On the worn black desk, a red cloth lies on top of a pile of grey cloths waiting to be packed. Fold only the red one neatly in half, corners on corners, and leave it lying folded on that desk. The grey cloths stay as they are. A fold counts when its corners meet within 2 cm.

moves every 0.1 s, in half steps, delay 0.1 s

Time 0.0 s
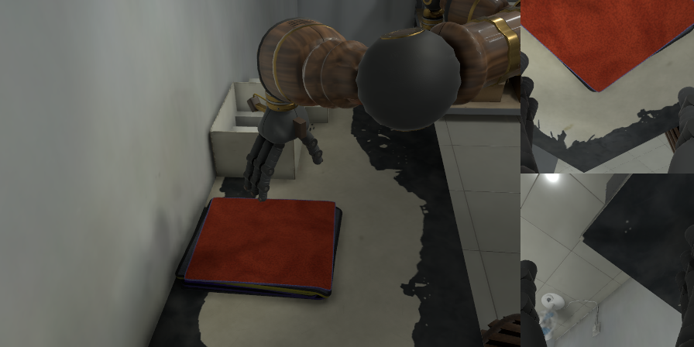C535 R616669607500600500418500442126t500425645i523574647m500574647r477574647e665610537 L502636442500600500582500558126t500576645i523426647m500426647r477426647e532555365

hold
Li500498499r500498499
Li500490495r500490495
Li500486493r500486493
Li500481489r500481489
Li500485491r500485491
Li500488492r500488492
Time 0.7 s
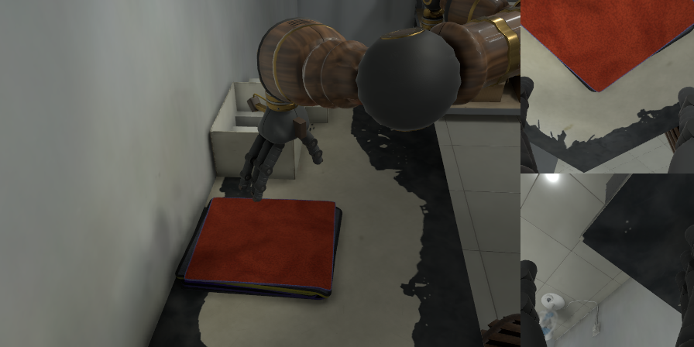C535 R616669607500600500418500442126t500425645i523574647m500574647r477574647e665610537 L502636442500600500582500558126t500576645i523409638m500426647r477409638e532555365

Li500491493r500491493
Li500494495r500494495
hold
R500494500 L500494500e502494498
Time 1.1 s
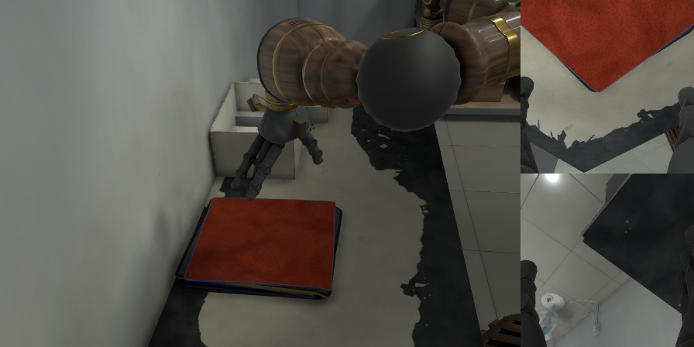C535 R616669607500600500418500442126t500425645i523574647m500574647r477574647e665610537 L502636442500600500582500558126t500576645i523398630m500426647r477398630e532555365

R500480500e500480500 L500480500e500480500
R500462500e500466500 L500462500e500468500
R502452498e500460500 L502452498e500464498
R502452498e500458500 L502452498e500462498
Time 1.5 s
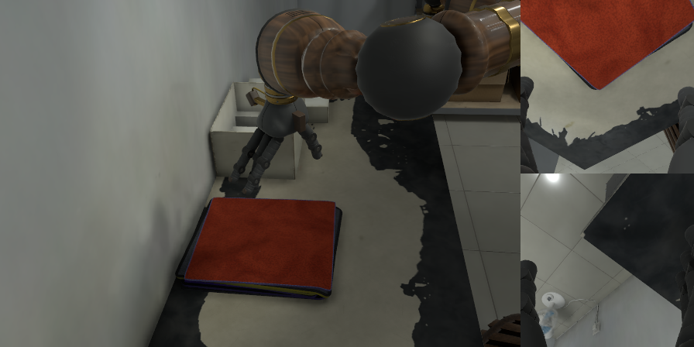C535 R616663607500600500418500442126t500425645i523574647m500574647r477574647e665603537 L502631443500600500582500558126t500576645i523398629m500426647r477398629e532549365

R500460500e500458500 L502460498e500456500
R500476500e500466500 L500476498e500462502
R500492500 L500490500
hold
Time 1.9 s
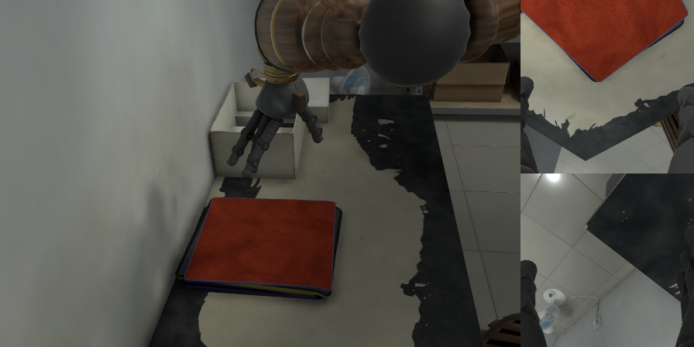C535 R616656607500600500418500442126t500425645i523574647m500574647r477574647e665596537 L502623442500600500582500558126t500576645i523398629m500426647r477398629e532542365

hold
hold
hold
hold
L504500502502498498500
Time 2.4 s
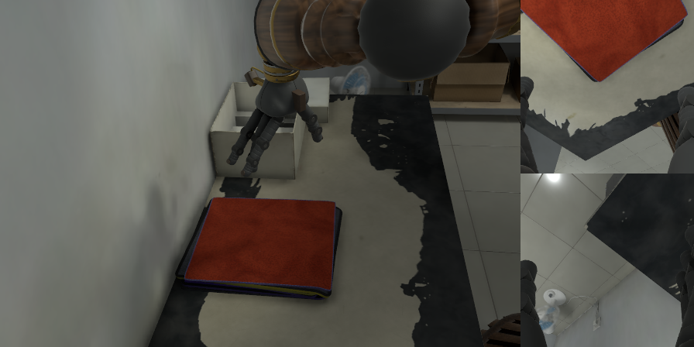C535 R616656607500600500418500442126t500425645i523574647m500574647r477574647e665596537 L502623442500600500582500558126t500576645i523398629m500426647r477398629e532542365

L509504511506494497500e498506500
L518506520511490493500e500504500
L526508526515486487500e498504500
L533508535519482484500e498508500
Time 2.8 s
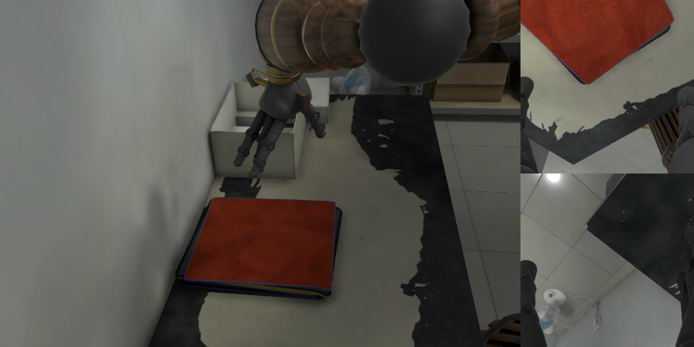C535 R616656607500600500418500442126t500425645i523574647m500574647r477574647e665596537 L506625447506600508577491563126t500576645i523398629m500426647r477398629e532543365

L539506543522476480500e502510498
L542504552526470476500e500512500
L543500558529466470500e502514496
L543494562529460466500e504516494
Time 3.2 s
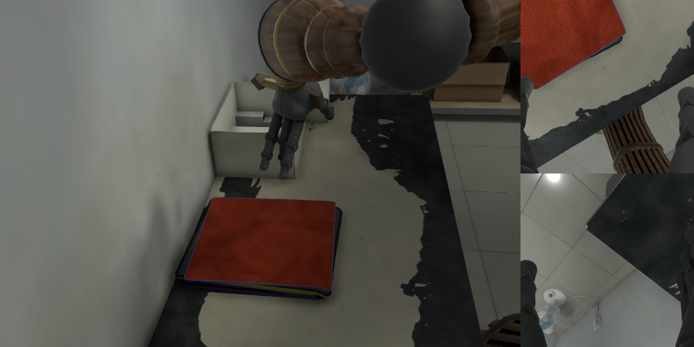C535 R616656607500600500418500442126t500425645i523574647m500574647r477574647e665596537 L516626458520594529558465574126t500576645i523398629m500426647r477398629e533545365

L541488566529454462500e504518494
L536482569530448458500e507518493
L526476568530444454500e504518494
L515472565528440450500
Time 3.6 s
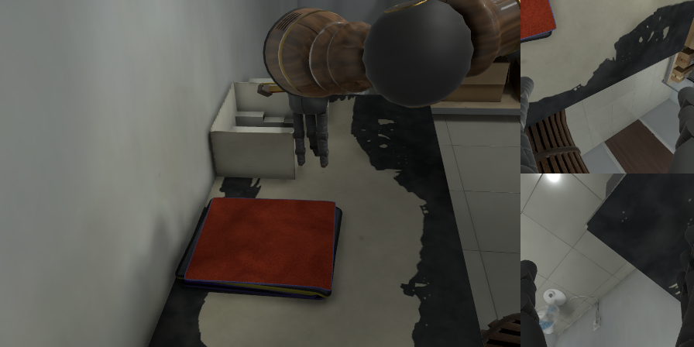C535 R616656607500600500418500442126t500425645i523574647m500574647r477574647e665597537 L523621474529576558511437577126t500576645i523398629m500426647r477398629e533548364

L501470560526436448500
L488470553525432444500
L474474542521430442500
L461482531519428439500
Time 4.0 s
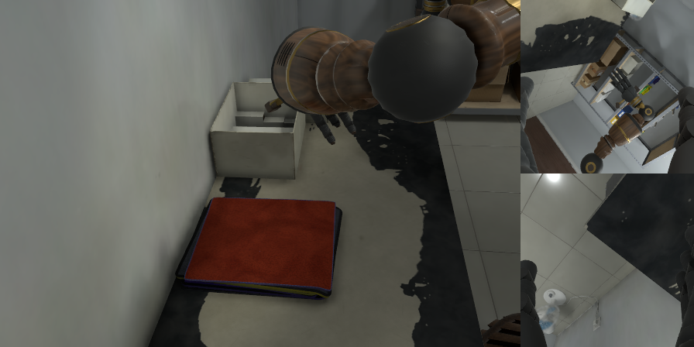C535 R616656607500600500418500442126t500425645i523574647m500574647r477574647e665597537 L521615486519552583447434553126t500576645i523398629m500426647r477398629e534551362

L450490520517428439500
L443502507513428439500
L440514493511430441500
L441524481509432443500
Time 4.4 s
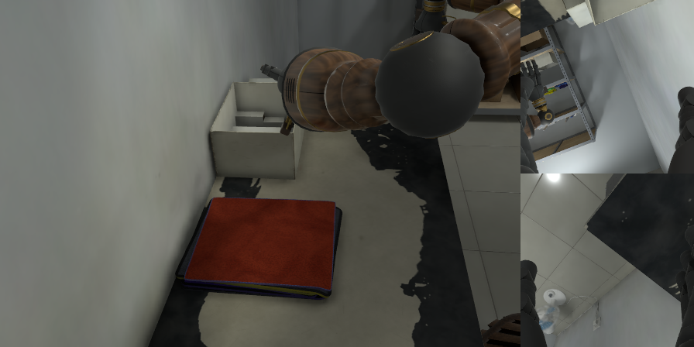C535 R616656607500600500418500442126t500425645i523574647m500574647r477574647e665597537 L508615488491540591406466505126t500576645i523398629m500426647r477398629e537556360

L446532471507434444500
L453540464504436446500
L459548456502440450500
L468550453500444454500
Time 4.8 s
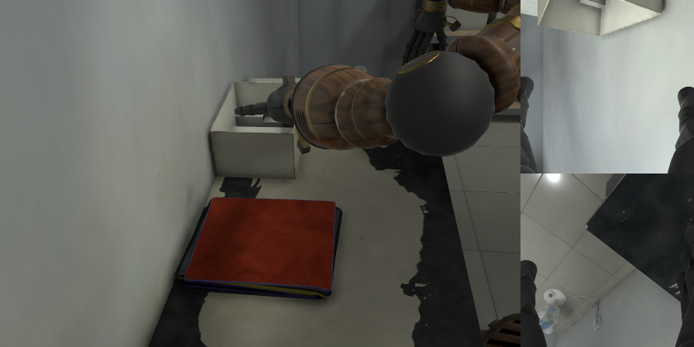C535 R616656607500600500418500442126t500425645i523574647m500574647r477574647e665596537 L496624480465545582410507458126t500576645i523398629m500426647r477398629e539560358

L476550452499448460500
L484548452499454464500
L490542455497462470500
L495536461496468474500
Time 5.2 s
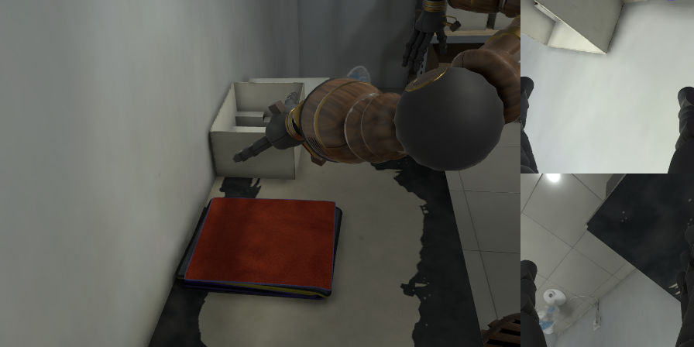C535 R616656607500600500418500442126t500425645i523574647m500574647r477574647e665596537 L492635469453558567435530430126t500576645i523398629m500426647r477398629e540562357

L499530468498474480500
L502522474497480486500
L501514482499486490500
L501506492
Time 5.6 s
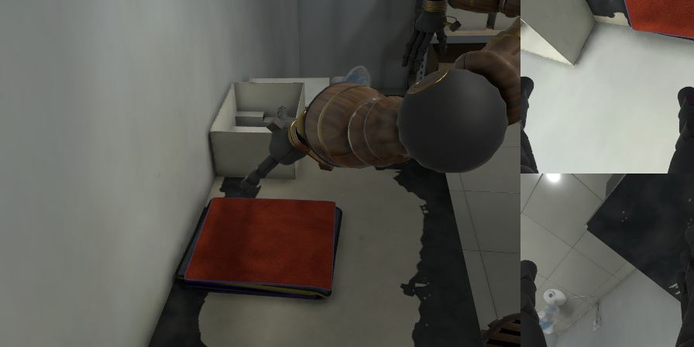C535 R616656607500600500418500442126t500425645i523574647m500574647r477574647e665596537 L492640463451564559452536420126t500576645i523398629m500426647r477398629e541562356

hold
L500500500498500500500
hold
hold
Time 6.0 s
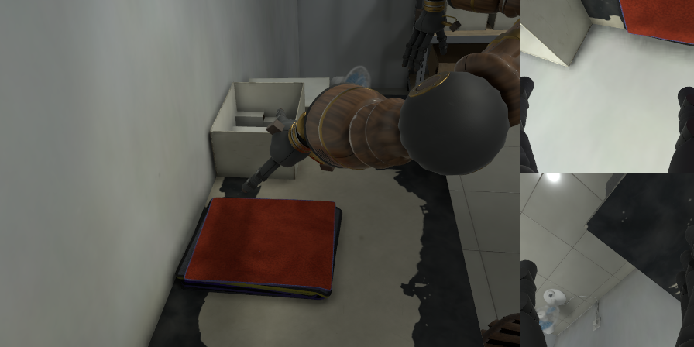C535 R616656607500600500418500442126t500425645i523574647m500574647r477574647e665596537 L492641463451565558453536419126t500576645i523398629m500426647r477398629e542563356

L486504495492494495500t500493500m500508500
L475510490483488489500t500488500m500512500
L471514490477488484500t500489500m500511500
L471518490475488482500t500491499m500511499
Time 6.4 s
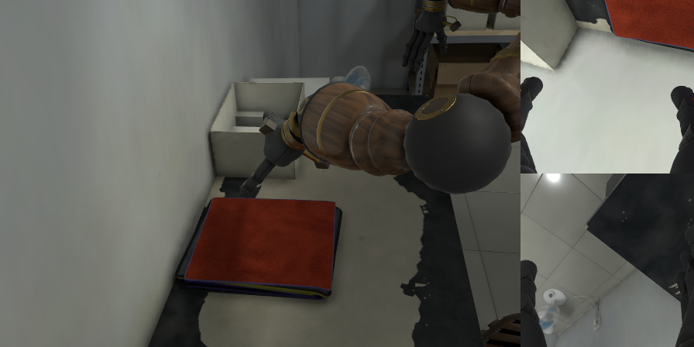C535 R616656607500600500418500442126t500425645i523574647m500574647r477574647e665596537 L488643461452572549459531414113t500567646i523398629m500436647r477398629e543569357

L471520492475486482500t500493500m500511500
L469518491475486482500t500494500m500511500
L469518489475486482500t500493500m500512500
L467518489473486482500t500493499m500512500
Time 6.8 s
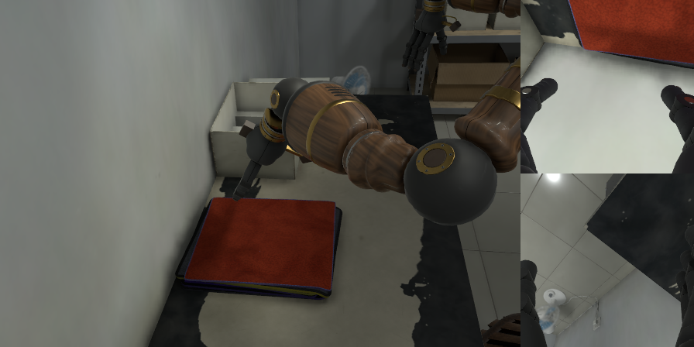C535 R616656607500600500418500442126t500425645i523574647m500574647r477574647e665596537 L481647459459586530472520406092t500559646i523398629m500449647r477398629e547588365

L467518489473486482500t500492499m500512500
L467518489473486484500t500492500m500512500
L479514492481490488500t500491500m500512500
L492506497492494495500t500491500m500512500
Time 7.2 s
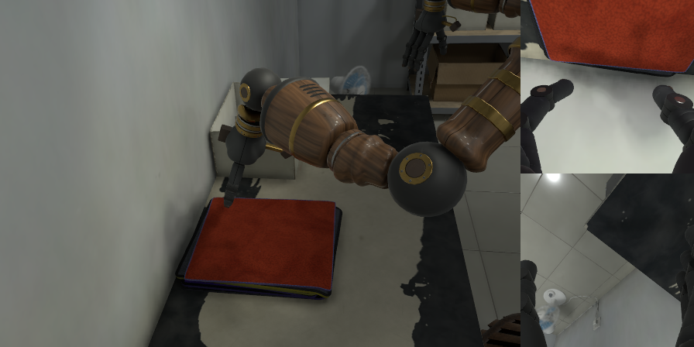C535 R616656607500600500418500442126t500425645i523574647m500574647r477574647e665596537 L474652456471595508484503401066t500549645i523398629m500465647r477397629e547601386

L498500496498498500500t500490500m500505500
Lt500491500m500505500
L500498498t500489500
Lt500488500
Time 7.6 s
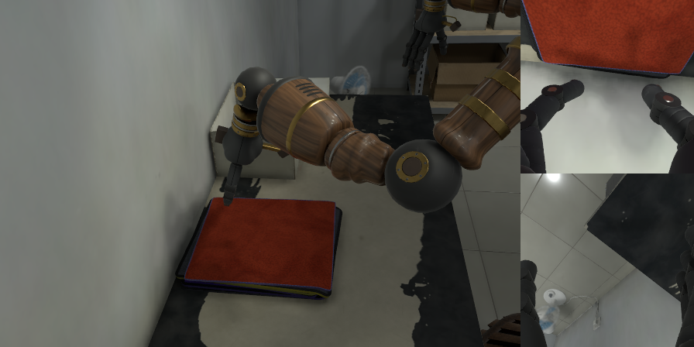C535 R616656607500600500418500442126t500425645i523574647m500574647r477574647e665596537 L474652456471595507484503401048t500539645i523398629m500473647r477397629e547602387

Lt500495500m500502500
Lt500494499i500502502m500512497r500502502
L498502496t500495500i500500499m500501500r500500499
L485514483t500492499i500501501m500507498r500501501
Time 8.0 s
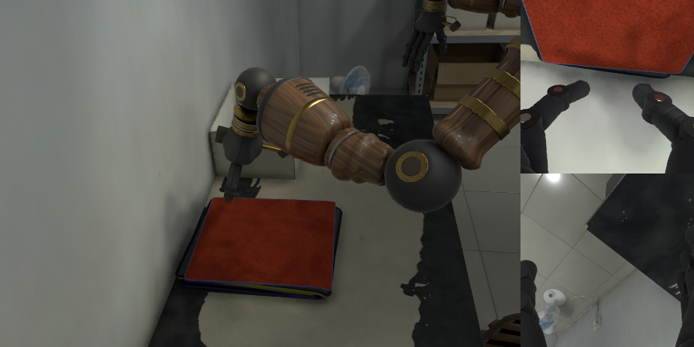C535 R616656607500600500418500442126t500425645i523574647m500574647r477574647e665596537 L474652456471595507485503401033t500531645i523398630m500480645r477398630e547602387

L473526468500500502500t500497500i500499499m500494501r500499499
L463538457500500504500i500497497m500495501r500497497
L458544448502500504500i500498498r500498498
L456546444502500504500i500498498r500498498
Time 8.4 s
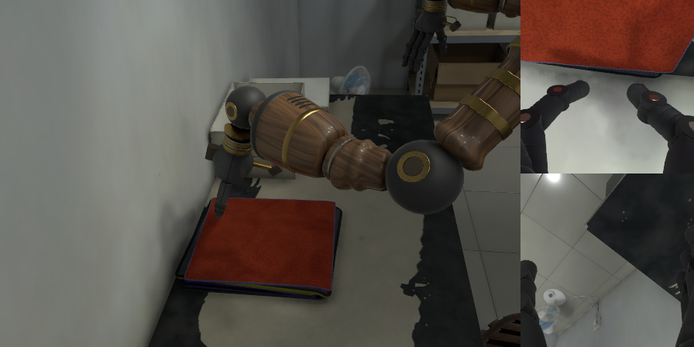C535 R616656607500600500418500442126t500425645i523574647m500574647r477574647e665596537 L466660447469595507485502401035t500527645i523399631m500475647r477399631e547600384

L456544448502500504500i500497497r500497497
L461538457500500504500i500497497r500497497
L471528465500500504500
L486516481
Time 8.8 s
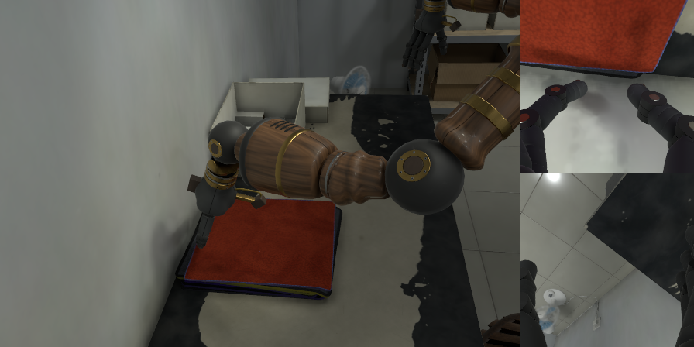C535 R616656607500600500418500442126t500425645i523574647m500574647r477574647e665596537 L458668438467594507484502401035t500527645i523399631m500474647r477399631e546599384

hold
hold
hold
hold
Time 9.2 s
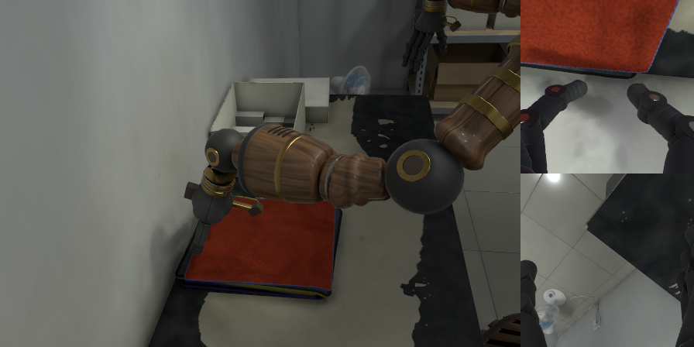C535 R616656607500600500418500442126t500425645i523574647m500574647r477574647e665596537 L457670436466594508484502401035t500527645i523400631m500474647r477399631e546599384

L498502502
L490516503
L481530506
L481536506
L486538505
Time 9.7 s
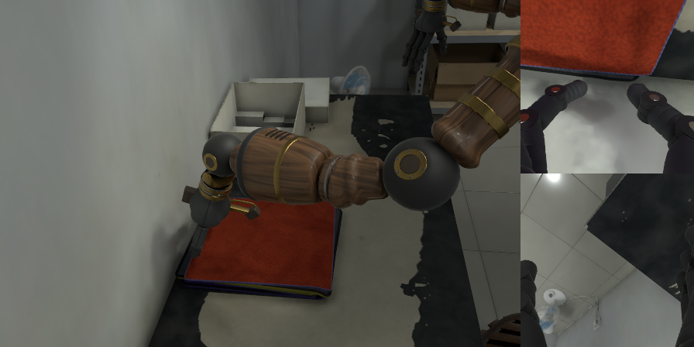C535 R616656607500600500418500442126t500425645i523574647m500574647r477574647e665596537 L455673437466594508484503401035t500527645i523400631m500474647r477400631e546601388

L494534501
L500530502
L500522500
L500516498
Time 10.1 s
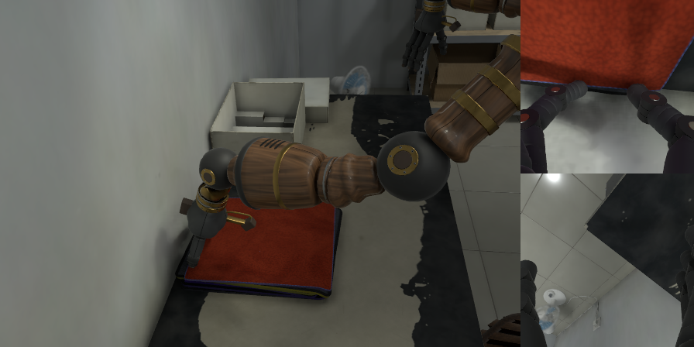C535 R616656607500600500418500442126t500425645i523574647m500574647r477574647e665596537 L453681438467594508484503401035t500527645i523400631m500474647r477400631e546603395

hold
L500502500
Lt500496500i500498498m500504500r500498498
Lt500495500m500505500
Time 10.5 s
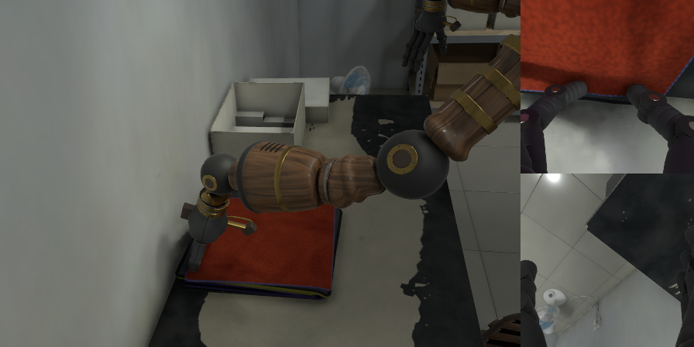C535 R616656607500600500418500442126t500425645i523574647m500574647r477574647e665596537 L453683438466594508484502401035t500527645i523400631m500474647r477400631e546604397

Lm500505500
Lt500495500m500505500
Lt500495500m500505500
Lt500495500m500505500
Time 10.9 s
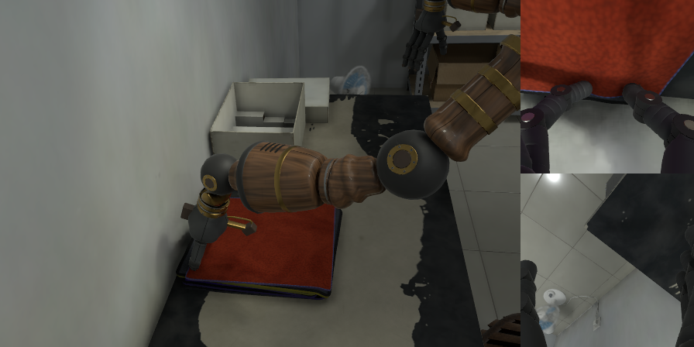C535 R616656607500600500418500442126t500425645i523574647m500574647r477574647e665596537 L453683437466594508484502401024t500522645i523400632m500480647r477400632e546604397

Lt500495500m500506500
Lt500495500m500506500
Lt500495500m500506500
Lt500494500m500507499
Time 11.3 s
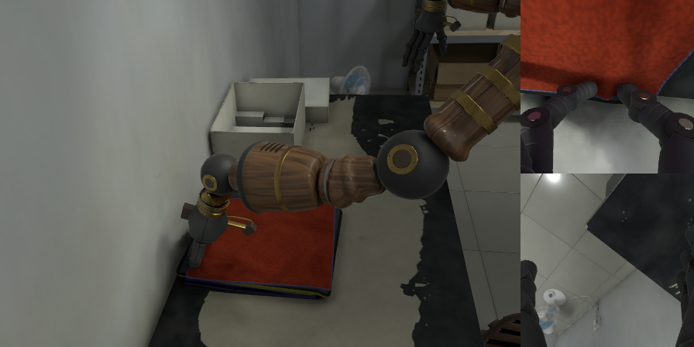C535 R616656607500600500418500442126t500425645i523574647m500574647r477574647e665596537 L453683438466594508484502401015t500517645i523400632m500485647r477400632e546604397

Lt500494500m500507499
Lt500494500m500507499
Lt500494500m500506500
Lt500494500m500506500
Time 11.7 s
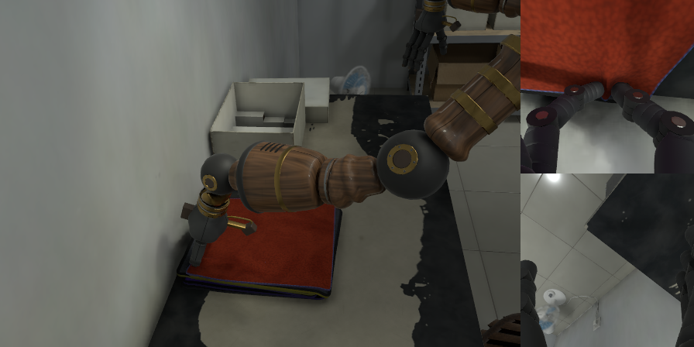C535 R616656607500600500418500442126t500425645i523574647m500574647r477574647e665596537 L453683438466594508484502401004t500512645i523400632m500490647r477400632e546604397

Lt500494499m500506499
Lt500493499m500508499
Lt500493497m500510496
L500500500t500483492i500500499m500524487r500500499
Lt500475486i500503502m500536477r500503502
Lt500473484i500505504m500539474r500505504
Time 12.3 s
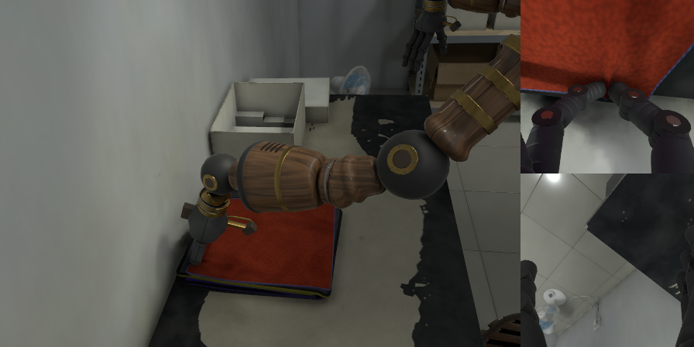C535 R616656607500600500418500442126t500425645i523574647m500574647r477574647e665596537 L453683438466594508484502401000t500510646i523404634m500492648r477404634e546604397

Li500505504r500505504
Li500503502r500503502
Li500502502r500502502
Li500502501r500502501
Li500502501r500502501
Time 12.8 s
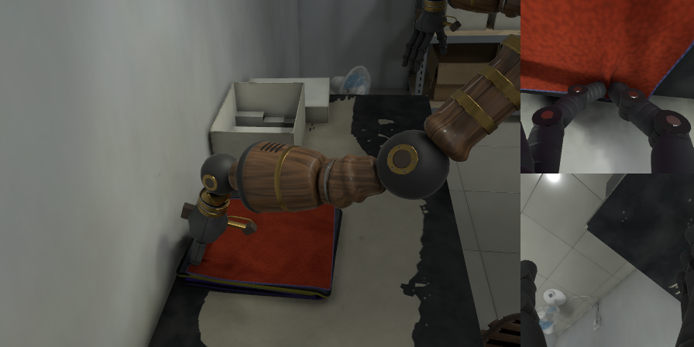C535 R616656607500600500418500442126t500425645i523574647m500574647r477574647e665596537 L453683438466594508484502401000t500510646i523410639m500492648r477410639e546604397

hold
hold
L502488498
L502474498
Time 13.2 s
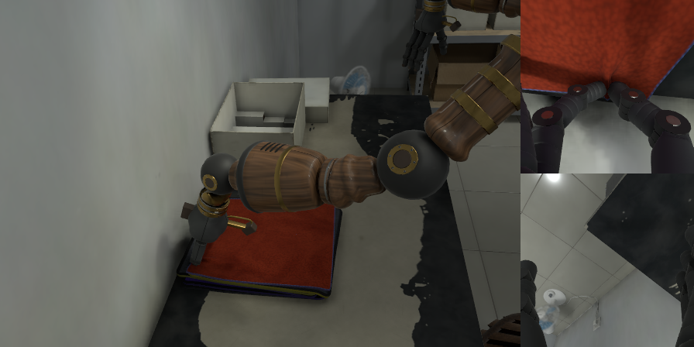C535 R616656607500600500418500442126t500425645i523574647m500574647r477574647e665596537 L453682438466594508484503401000t500510646i523415643m500492648r477416643e546603396

L506464497
L512462497
L510474499
hold
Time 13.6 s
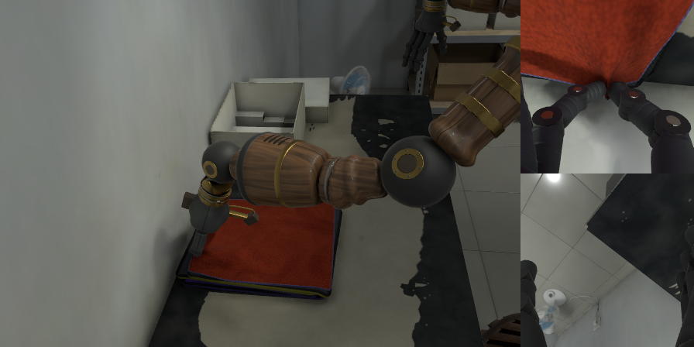C535 R616656607500600500418500442126t500425645i523574647m500574647r477574647e665596537 L455675437466594508484502401000t500510646i523416643m500492648r477416643e546602390

hold
hold
hold
hold
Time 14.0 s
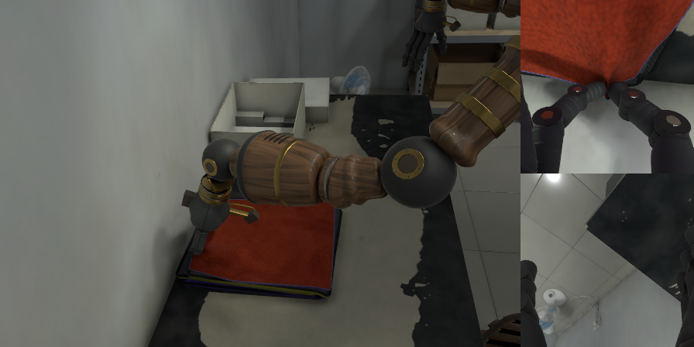C535 R616656607500600500418500442126t500425645i523574647m500574647r477574647e665596537 L455675437466594508484502401000t500510646i523416643m500492648r477416643e546602390

L504494498
L523476492
L544456482500500498500
L564450475500500496500
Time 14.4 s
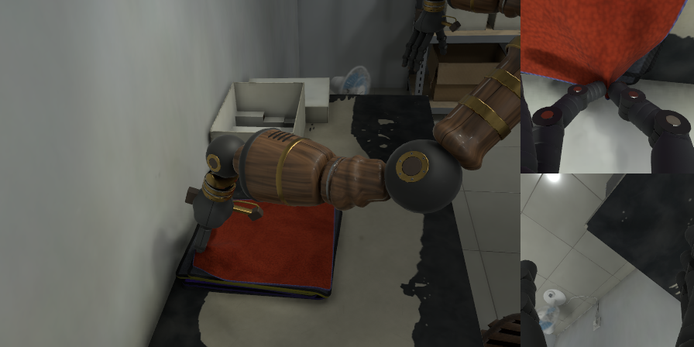C535 R616656607500600500418500442126t500425645i523574647m500574647r477574647e665596537 L460670435467594507485502401000t500510646i523416643m500492648r477416643e547599381

L580456475500500496500
L590468475498500496500
L592478476498500496500
L590490479500500498500
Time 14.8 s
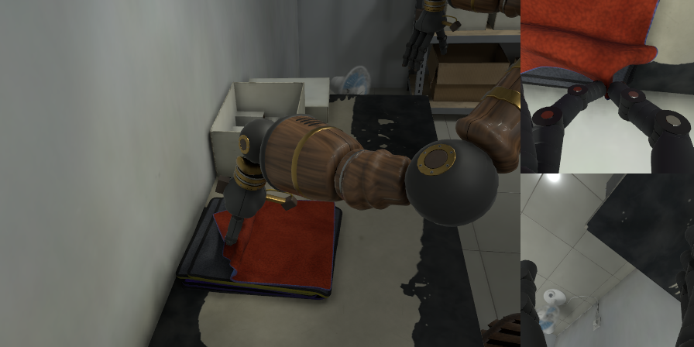C535 R616656607500600500418500442126t500425645i523574647m500574647r477574647e665596537 L479663430468595507485502401000t500510646i523416643m500492648r477416643e547582361

L588500481502500502500
L586520483503500508500
L587540487503500516500
L573546490504500524500
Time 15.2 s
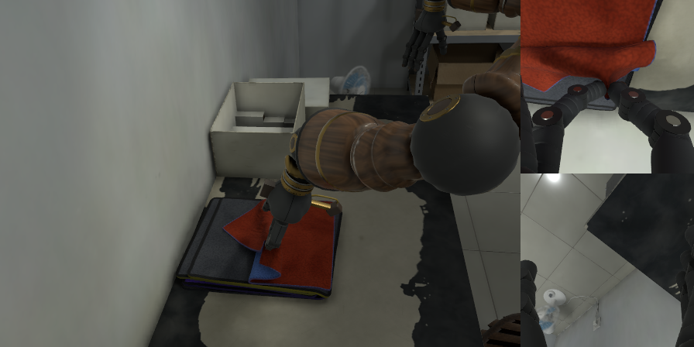C535 R616656607500600500418500442126t500425645i523574647m500574647r477574647e665596537 L498667427461592508485502401000t500510646i523416643m500492648r477416643e547571353

L553538492505500531500
L539532493505500535500
L533530495507500537500
L526530496507500539500
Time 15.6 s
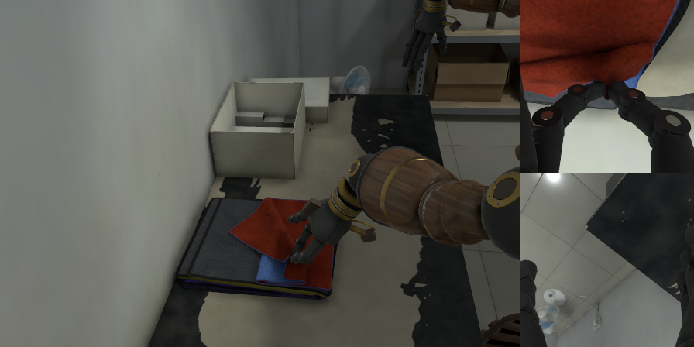C535 R616656607500600500418500442126t500425645i523574647m500574647r477574647e665596537 L507675426440579512484503401000t500510646i523416643m500492648r477416643e569590347

L520528496505500537500
L514518497502502526500
hold
L500502500500500502500
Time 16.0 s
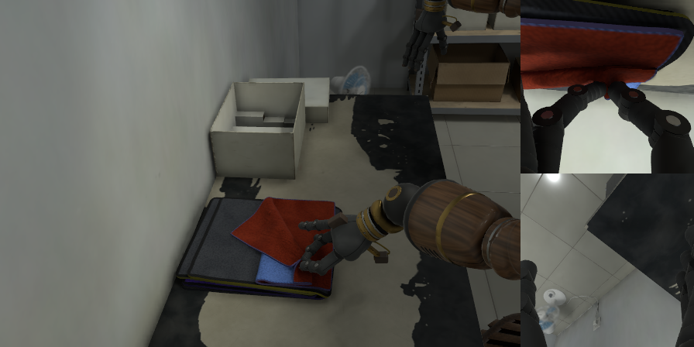C535 R616656607500600500418500442126t500425645i523574647m500574647r477574647e665596537 L510679425426566514483502401000t500510646i523416643m500492648r477416643e586602348

hold
hold
Li500497498r500497498
Lt500479488m500532480
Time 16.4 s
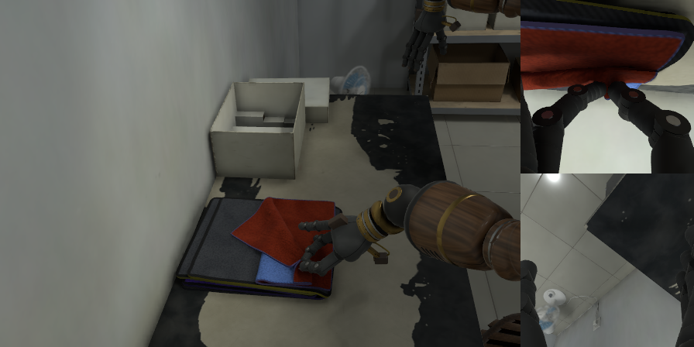C535 R616656607500600500418500442126t500425645i523574647m500574647r477574647e665596537 L510679425426566513484502401000t500510646i523416643m500492648r477416643e586602348

Lt500496495i500489492m500510492r500489492
Lt500513498i500483487m500488498r500483487
Lt500518499i500485489m500482499r500484489
Lt500520501m500479501
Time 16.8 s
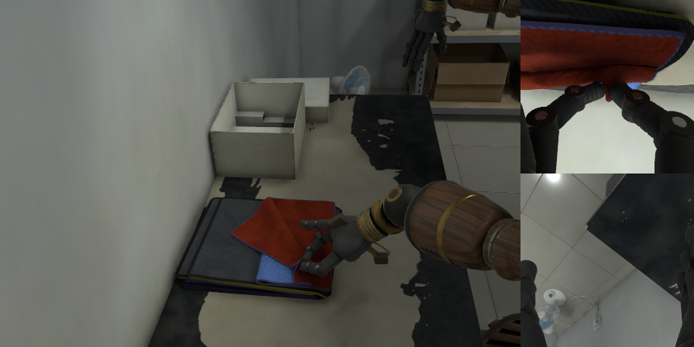C535 R616656607500600500418500442126t500425645i523574647m500574647r477574647e665596537 L510679425426566513484502401016t500518644i523406636m500484646r477406636e586602348

Lt500511501m500489501r500495496
Lt500504500r500495496
Li500496496
L502486498499500492500m500501500
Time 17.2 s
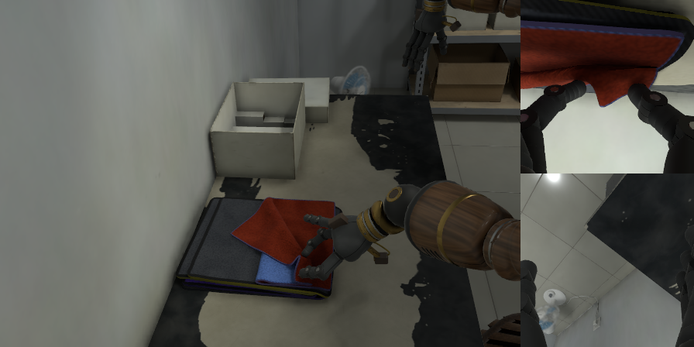C535 R616656607500600500418500442126t500425645i523574647m500574647r477574647e665596537 L510679425426566513484502401037t500528645i523402633m500473647r477398630e586602348

L508470497498500480500i500496496
L508464501496500472500i500498498
L504464504495500467500
L493462511495500465500
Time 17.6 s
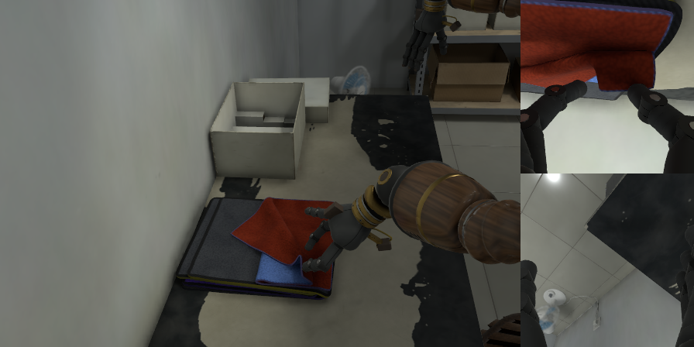C535 R616656607500600500418500442126t500425645i523574647m500574647r477574647e665596537 L511673425438577512484502401036t500528645i523403634m500474647r477398630e574592345

L480462524493500463500i500497498
L469464536493500463500
L462466543493498463500i500496497
L460474545495496463500i500496496
